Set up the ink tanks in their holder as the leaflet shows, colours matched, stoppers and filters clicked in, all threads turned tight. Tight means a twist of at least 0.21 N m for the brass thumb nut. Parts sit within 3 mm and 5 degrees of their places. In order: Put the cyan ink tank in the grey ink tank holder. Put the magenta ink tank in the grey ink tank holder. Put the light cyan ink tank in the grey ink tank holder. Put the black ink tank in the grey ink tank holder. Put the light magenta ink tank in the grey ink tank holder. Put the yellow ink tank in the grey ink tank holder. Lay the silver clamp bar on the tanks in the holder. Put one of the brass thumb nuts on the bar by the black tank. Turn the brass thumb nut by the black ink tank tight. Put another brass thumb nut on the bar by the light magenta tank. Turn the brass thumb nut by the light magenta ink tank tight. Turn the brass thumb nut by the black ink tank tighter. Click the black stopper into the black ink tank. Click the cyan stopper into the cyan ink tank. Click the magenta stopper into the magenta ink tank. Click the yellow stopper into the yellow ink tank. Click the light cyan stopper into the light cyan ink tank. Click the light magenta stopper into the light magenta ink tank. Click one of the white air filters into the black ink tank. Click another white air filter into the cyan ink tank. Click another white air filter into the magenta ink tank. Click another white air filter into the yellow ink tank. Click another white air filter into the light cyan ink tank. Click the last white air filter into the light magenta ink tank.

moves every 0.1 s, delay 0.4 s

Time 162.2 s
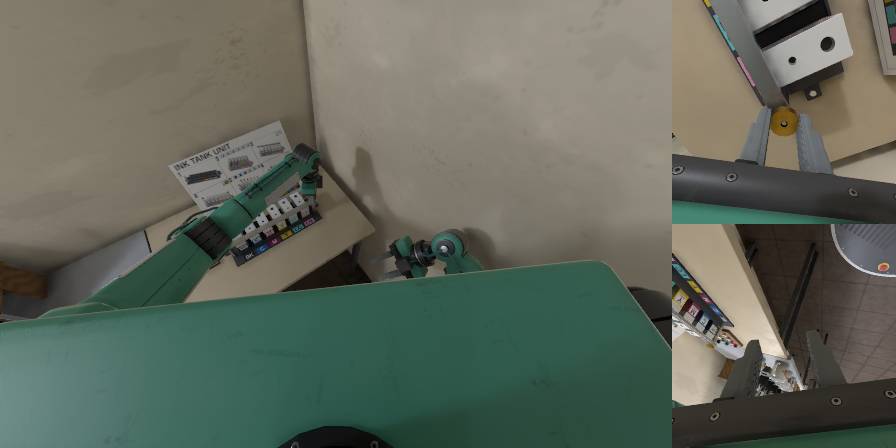C561 R533667299433574496550541424044e607645218 L477686376500600500518500598025e423623301 E494561

L499499500500555500500
L499499500500554500500
L500499500500552500500
L500498500500543500500
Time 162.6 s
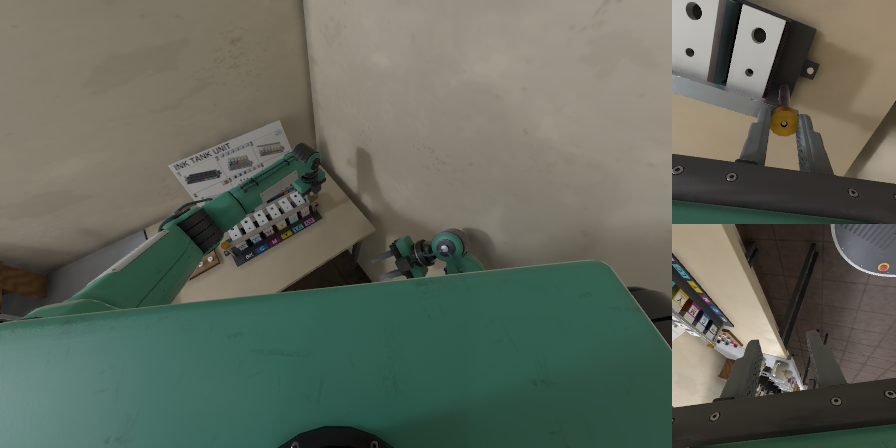C561 R534667299433574496550541424044e607645218 L477686376501600500585499553025e420618304 E494561

L500498500500534500500
L500498500500529500500e499492506
L500498500500527500500
L500498500500527500500
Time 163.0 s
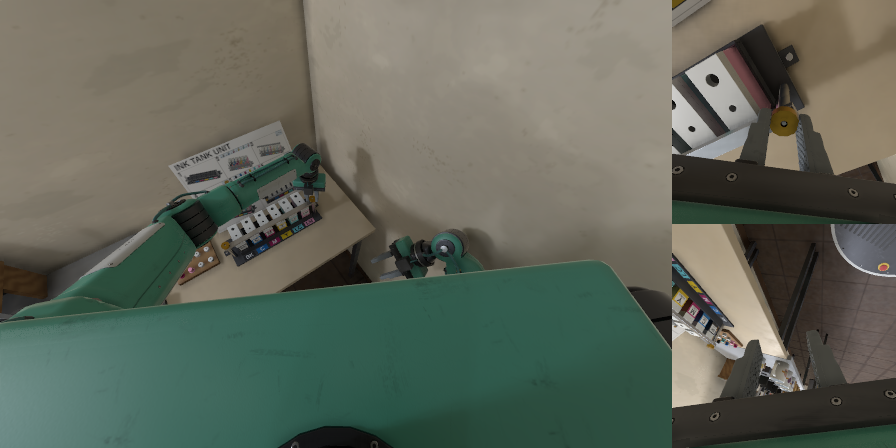C561 R534667299433574496550541424044e607645218 L477687376501600500598499481025e418614307 E494561

L500498500500528500500
L500498500500527500500
L500498499500527500500
L500498499500527500500
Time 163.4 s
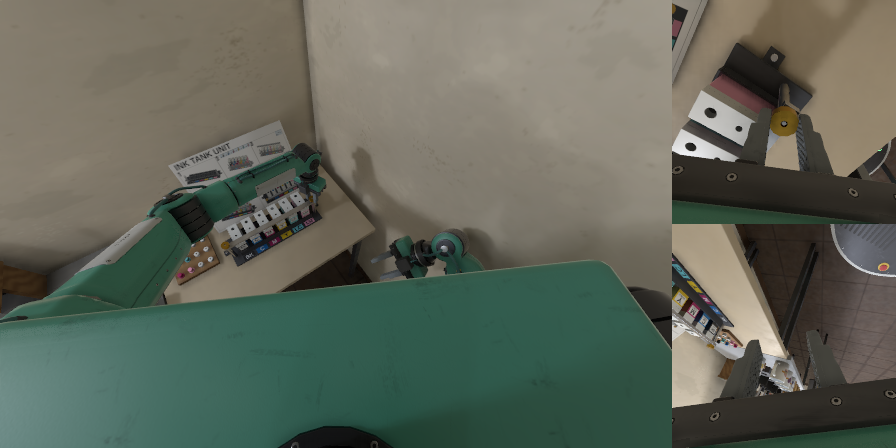C561 R534667299433574496550541424044e607645218 L477686376501600500581499441025e417611308 E494561

L501498499500527500500
L501498499500527500500e502492506
L501498499500528500500
L501498499500528500500
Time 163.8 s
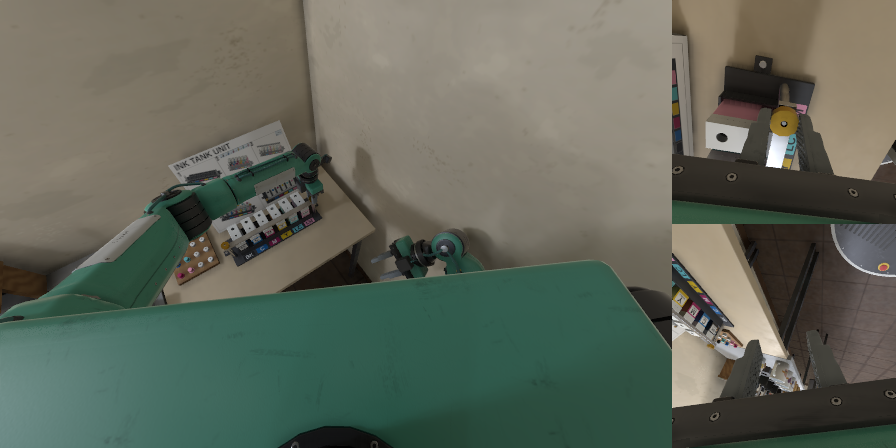C561 R534667299433574496550541424044e607645218 L477686375501600500550500414025e416609309 E494561

L501498499500527500500
L501498499500527500500
L501498499500527500500
L501498499500527500500
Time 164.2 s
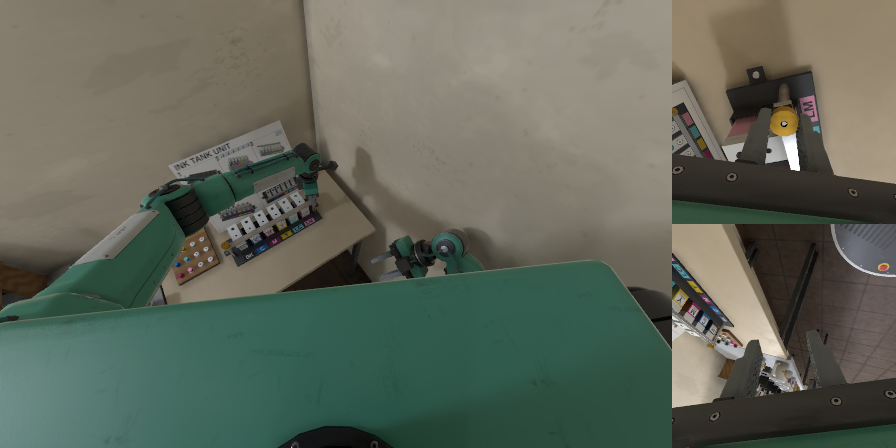C561 R534667299433574496550541424044e607645218 L478686375501600500510500401025e416607311 E494561

L501498499500527500500
L501498499500527500500
L501498499499528501500
L501498499499528501500e503492504
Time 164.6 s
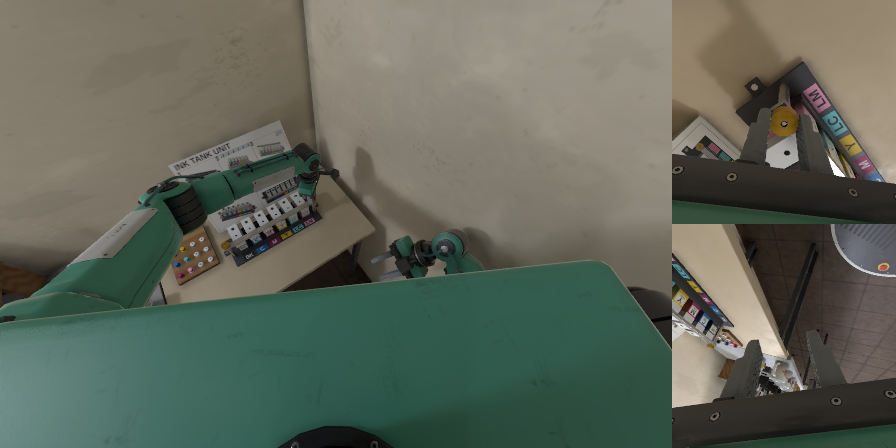C561 R534667299433574496550541424044e607645218 L478686375501600500470501405025e416605311 E494561

L501498499500527500500
L501498499500527500500
L501498499500527500500
L501498499500528500500
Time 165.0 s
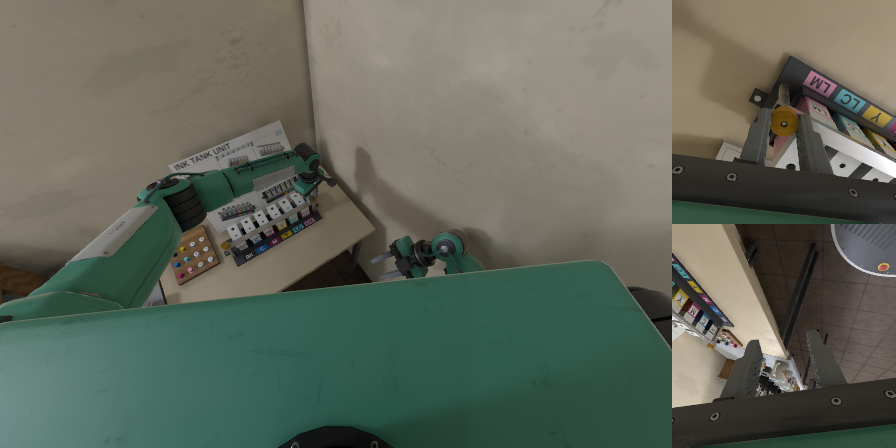C561 R534667299433574496550541424044e607645218 L478687376500600500433500426025e416603313 E494561

L501498499500528500500
L501498499500528500500
L501498499500527500500
L501498499500527500500
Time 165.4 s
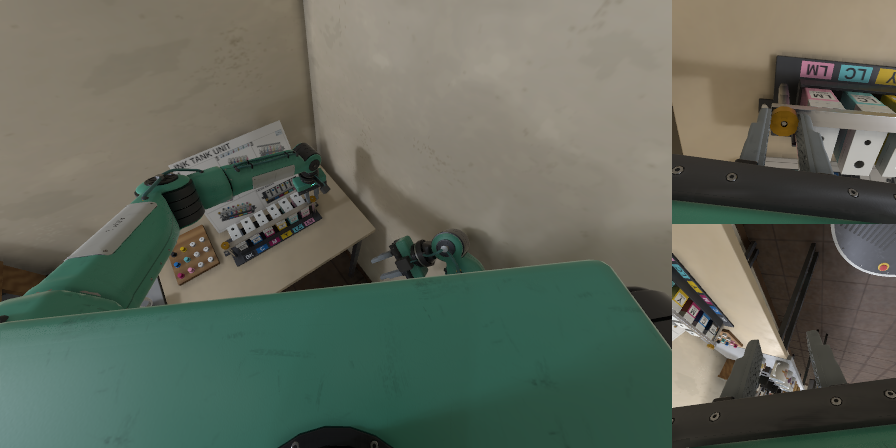C561 R534667299433574496550541424044e607645218 L478687376501600500409501459025e416602313 E494561

L501498499499528500500e504494504
L501498499499528500500
L501498499500527500500
L501498499500526500500
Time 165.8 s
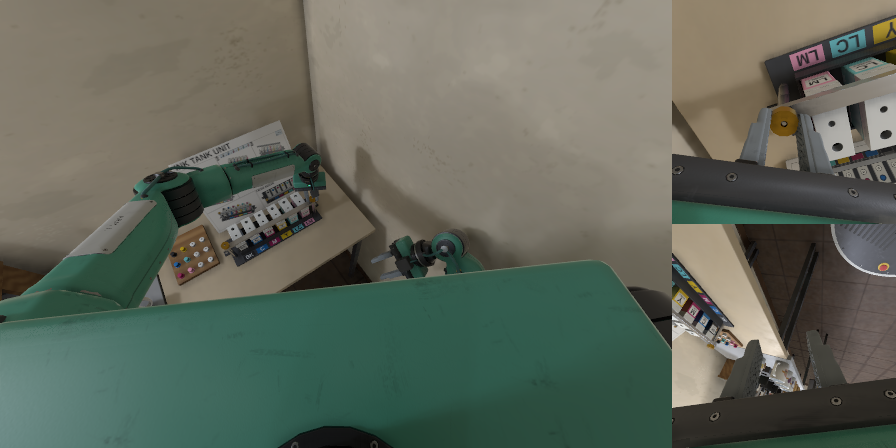C561 R534667299433574496550541424044e607645218 L478687376501600500400501499025e416601314 E494561

L501498499500523500500
L501498499500514500500
hold
hold
